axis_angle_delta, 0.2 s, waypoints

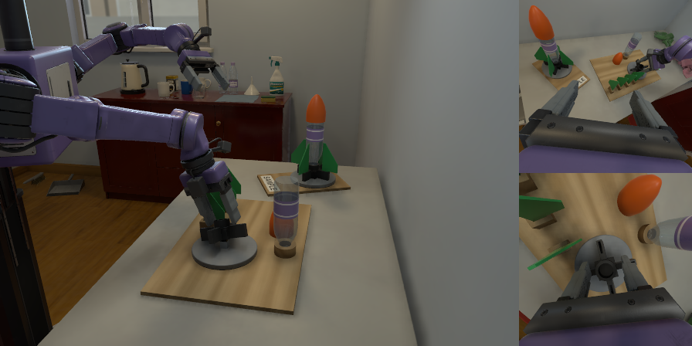R 500 -317 80, 32 -7 -94, 78 -55 30, 56. L 516 81 310, 41 -68 -61, -81 -58 10, 94. Base. Camera 437 -1103 486, 17 92 -36, 98 -18 0

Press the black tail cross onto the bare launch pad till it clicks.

right position: 0.0 0.0 0.0; rotation: 0.52 0.86 0.02 0.1
left position: 0.0 0.0 0.0
base: 0.0 0.0 0.0
